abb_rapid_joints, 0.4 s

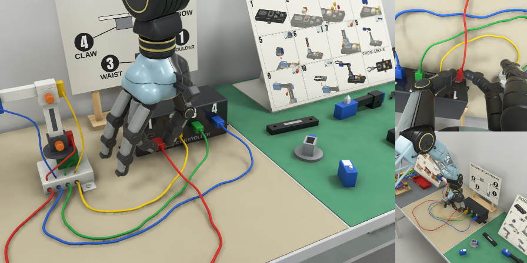R joints 21 50 11 99 -17 28 -78, 748 -157 63, 8 -1 -100, 19 98 0, 12, tips 0 -20 175, 30 95 176, 0 15 177, -30 95 176. Torso joints 582. Camera 241 288 465, 59 -64 -50, -74 -67 -2
MoveAbsJ [21.0,50.1,10.8,99.3,-17.2,27.5,-78.4], vmax, fine, tool0;
g_MoveTo 12.1;
Set_thumb [0.0,-20.4,175.1];
Set_index [30.3,95.0,176.5];
Set_middle [0.0,15.1,177.3];
Set_ring [-30.3,94.9,176.4];
Set_torso [582.4];

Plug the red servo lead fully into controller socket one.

MoveAbsJ [21.1,50.8,10.9,98.2,-17.2,27.6,-78.5], vmax, fine, tool0;
g_MoveTo 0.0;
Set_thumb [0.0,0.8,166.0];
Set_index [30.3,94.8,176.6];
Set_middle [0.0,-16.2,161.0];
Set_ring [-30.3,94.5,176.6];
